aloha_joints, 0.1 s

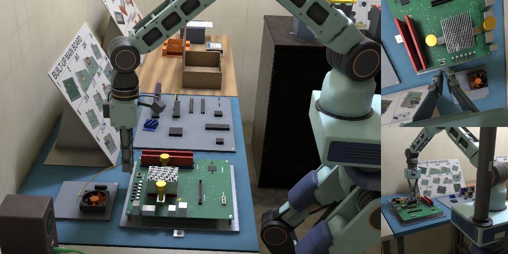R joints -21 45 -1 82 2 52 15, 572 198 62, 0 1 -100, -7 100 1, 10. Torso joints 335. Base. Camera 345 1208 727, 7 -88 -48, -100 -9 3
[-0.364, 0.794, -0.025, 1.439, 0.030, 0.911, 0.260, 0.07, 0.335, 0.000, 0.000, 0.000]

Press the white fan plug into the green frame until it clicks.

[-0.364, 0.790, -0.024, 1.437, 0.030, 0.918, 0.261, 0.06, 0.335, 0.000, 0.000, 0.000]
